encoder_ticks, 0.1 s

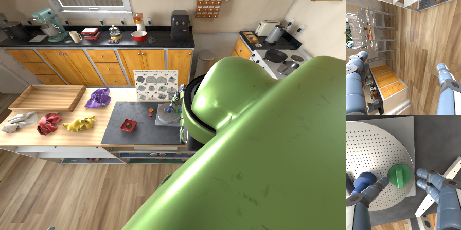R joints 53 15 84 34 -96 99, 404 -579 106, -10 -5 -99, -84 -53 11, 52, tips 0 -36 146, 12 33 147, -12 33 147. L joints 30 -17 140 0 -107 0, 408 407 267, 71 41 -57, -49 -28 -82, 126, tips 0 75 145, 12 -74 147, -12 -74 147. Torso joints 768. Base. Head -54 56. Camera 75 -59 922, 33 -45 -83, -81 -59 0
2654,2221,3005,2430,957,3177,52,0,-36,146,12,33,147,-12,33,147,2386,1849,3638,2047,832,2051,126,0,75,145,12,-74,147,-12,-74,147,768,0,0,2048,1436,2683

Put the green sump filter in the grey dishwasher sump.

2652,2230,3076,2436,892,3223,51,0,-35,146,12,34,147,-12,34,147,2386,1849,3638,2047,832,2051,126,0,75,145,12,-74,147,-12,-74,147,768,0,0,2048,1437,2683
